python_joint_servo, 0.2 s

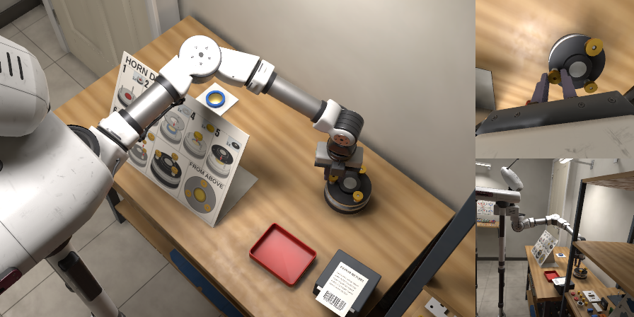R joints -5 105 114 81 71 70 -104, 750 -303 898, 1 1 -100, 57 -82 0, 24. Torso joints 676. Base. Camera 62 -655 2195, 36 37 -85, 70 -72 -1
arm.servo_j([-0.093, 1.834, 1.995, 1.411, 1.234, 1.218, -1.810])
arm.gripper.move(0.024)
torso.move(0.676)
base.move(0.000, 0.000, 0.000)

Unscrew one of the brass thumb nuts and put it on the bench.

arm.servo_j([-0.100, 1.852, 1.981, 1.420, 1.223, 1.233, -1.801])
arm.gripper.move(0.021)
